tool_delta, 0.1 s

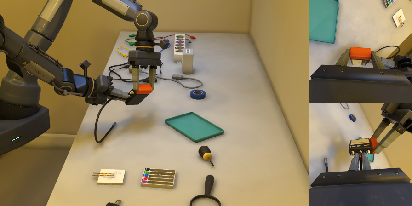R -105 673 1580, 81 41 43, 57 -73 -38, 10. L -35 645 1600, -3 94 -34, -74 -26 -62, 59. Camera 809, 0 40 91, 100 0 0

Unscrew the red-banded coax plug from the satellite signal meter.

R500500499486499444490 L500501500499500500490
